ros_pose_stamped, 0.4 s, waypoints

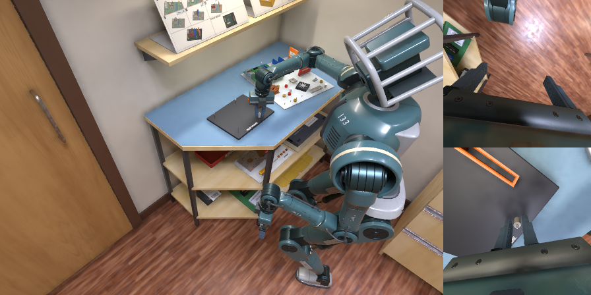R 430 -238 833, 1 0 -100, -95 -33 0, 20. L 290 229 669, 0 0 -100, 0 100 0, 110. Base. Camera 274 792 1697, 22 -65 -73, -95 -31 -2
right_pose: {position: {x: 0.4296, y: -0.2382, z: 0.8333}, orientation: {x: -0.814, y: 0.581, z: -0.002, w: 0.002}}
right_gripper: {position: 0.0196}
left_pose: {position: {x: 0.2901, y: 0.2291, z: 0.6694}, orientation: {x: 0.000, y: -1.000, z: 0.000, w: 0.000}}
left_gripper: {position: 0.1100}
base: {forward: 0.0000, left: 0.0000, turn_left: 0.000}

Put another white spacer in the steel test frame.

right_pose: {position: {x: 0.4295, y: -0.2381, z: 0.8535}, orientation: {x: -0.814, y: 0.581, z: -0.002, w: 0.001}}
left_pose: {position: {x: 0.2901, y: 0.2291, z: 0.6696}, orientation: {x: 0.000, y: -1.000, z: 0.000, w: 0.000}}
